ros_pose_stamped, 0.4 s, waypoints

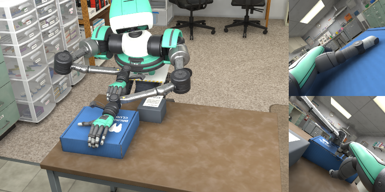R 480 6 74, 68 5 -74, 73 4 68, 53, tips 15 14 125, 21 80 125, 4 83 126, -13 79 121, -28 81 110. L 767 6 42, 57 -4 -82, -82 3 -57, 53, tips 122 -19 49, 19 -90 125, 4 -83 126, -13 -92 121, -33 -92 108. Base. Camera 1814 587 926, -83 -27 -49, -29 96 -5
right_pose: {position: {x: 0.4805, y: 0.0061, z: 0.0741}, orientation: {x: 0.639, y: 0.678, z: 0.267, w: 0.246}}
right_gripper: {position: 0.0526}
right_thumb: {thumb_x: 0.0150, thumb_y: 0.0140, thumb_z: 0.1246}
right_index: {index_x: 0.0212, index_y: 0.0798, index_z: 0.1254}
right_middle: {middle_x: 0.0037, middle_y: 0.0834, middle_z: 0.1258}
right_ring: {ring_x: -0.0126, ring_y: 0.0793, ring_z: 0.1212}
right_little: {little_x: -0.0278, little_y: 0.0815, little_z: 0.1095}
left_pose: {position: {x: 0.7672, y: 0.0060, z: 0.0416}, orientation: {x: -0.660, y: 0.688, z: -0.221, w: 0.204}}
left_gripper: {position: 0.0530}
left_thumb: {thumb_x: 0.1218, thumb_y: -0.0190, thumb_z: 0.0493}
left_index: {index_x: 0.0191, index_y: -0.0904, index_z: 0.1252}
left_middle: {middle_x: 0.0042, middle_y: -0.0835, middle_z: 0.1259}
left_ring: {ring_x: -0.0130, ring_y: -0.0917, ring_z: 0.1212}
left_little: {little_x: -0.0329, little_y: -0.0916, little_z: 0.1082}
base: {forward: 0.0000, left: 0.0000, turn_left: 0.000}

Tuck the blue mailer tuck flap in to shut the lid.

right_pose: {position: {x: 0.4718, y: 0.0140, z: 0.0741}, orientation: {x: 0.640, y: 0.681, z: 0.262, w: 0.240}}
right_gripper: {position: 0.0513}
right_thumb: {thumb_x: 0.0152, thumb_y: 0.0139, thumb_z: 0.1246}
right_index: {index_x: 0.0209, index_y: 0.0804, index_z: 0.1254}
right_middle: {middle_x: 0.0044, middle_y: 0.0800, middle_z: 0.1257}
right_ring: {ring_x: -0.0126, ring_y: 0.0794, ring_z: 0.1212}
right_little: {little_x: -0.0277, little_y: 0.0816, little_z: 0.1095}
left_pose: {position: {x: 0.7691, y: 0.0065, z: 0.0336}, orientation: {x: -0.651, y: 0.688, z: -0.230, w: 0.225}}
left_gripper: {position: 0.0532}
left_thumb: {thumb_x: 0.1198, thumb_y: -0.0151, thumb_z: 0.0569}
left_index: {index_x: 0.0192, index_y: -0.0838, index_z: 0.1259}
left_middle: {middle_x: 0.0042, middle_y: -0.0839, middle_z: 0.1260}
left_ring: {ring_x: -0.0128, ring_y: -0.0921, ring_z: 0.1214}
left_little: {little_x: -0.0327, little_y: -0.0888, little_z: 0.1090}
base: {forward: 0.0000, left: -0.0004, turn_left: 0.000}
